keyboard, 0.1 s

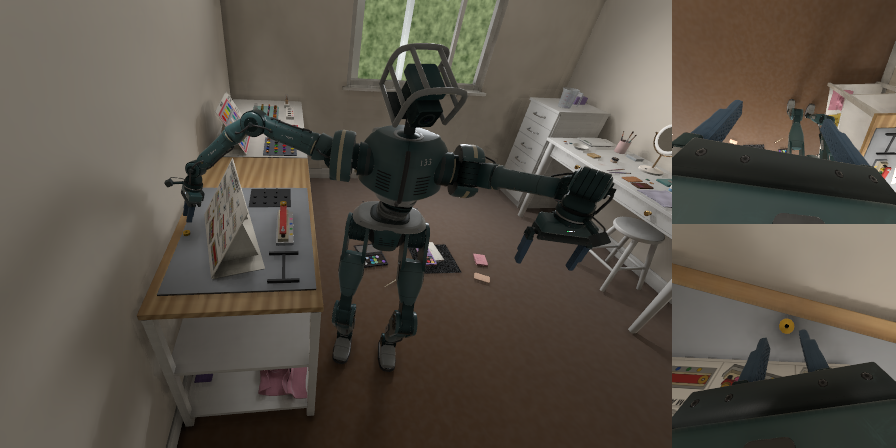R -542 806 1111, -27 95 -18, -56 0 83, 42. L 537 506 598, 0 100 0, -99 0 13, 110. Base. Camera 906, 4 59 81, 100 -7 0

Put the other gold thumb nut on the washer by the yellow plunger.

R> a3 f12 s1 q2
